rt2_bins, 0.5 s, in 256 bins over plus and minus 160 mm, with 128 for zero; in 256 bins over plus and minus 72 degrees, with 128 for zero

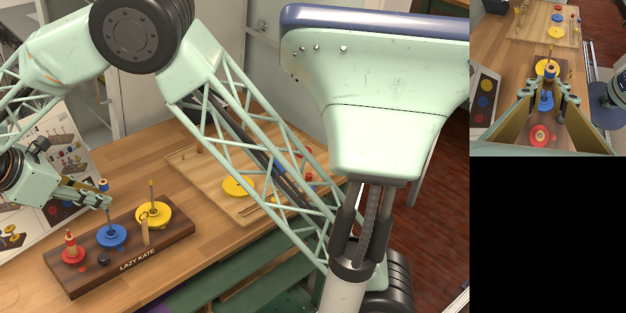R 624 271 193, 1 -71 -71, -100 -1 0, 21. Base. Camera -236 603 1012, 59 -52 -62, -64 -77 4

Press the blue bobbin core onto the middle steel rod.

0 128 128 82 128 128 128 255 128 128 128
